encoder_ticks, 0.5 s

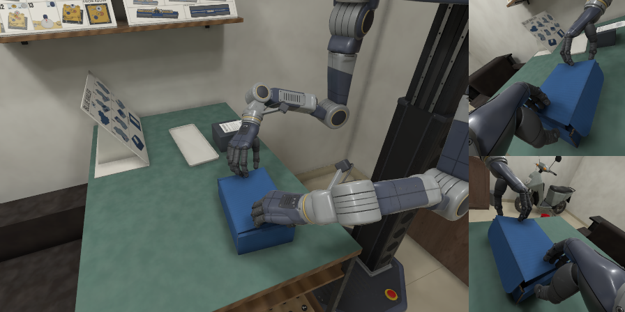R joints -20 7 27 100 37 -77 -35, 463 -96 894, 0 31 -95, 83 53 17, 49, tips 15 15 124, 21 78 126, 4 81 126, -13 79 121, -28 80 110. L joints 25 18 -22 87 51 -82 -43, 485 109 895, -7 -30 -95, -67 72 -17, 49, tips 16 -15 124, 21 -78 125, 4 -79 125, -13 -79 121, -28 -81 109. Torso joints 645. Base. Camera 732 482 1387, -29 -77 -57, -93 37 -2
1819,2127,2352,3186,2466,1173,1648,49,15,15,124,21,78,126,4,81,126,-13,79,121,-28,80,110,2335,2258,1801,3042,2626,1117,1556,49,16,-15,124,21,-78,125,4,-79,125,-13,-79,121,-28,-81,109,645,0,0,2048

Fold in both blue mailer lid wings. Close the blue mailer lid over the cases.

1833,2157,2357,3205,2451,1119,1656,46,16,15,125,21,78,126,3,74,125,-13,79,121,-28,80,110,2359,2287,1777,3056,2643,1094,1583,48,15,-15,124,21,-78,125,4,-79,126,-13,-79,121,-27,-81,109,644,0,0,2048
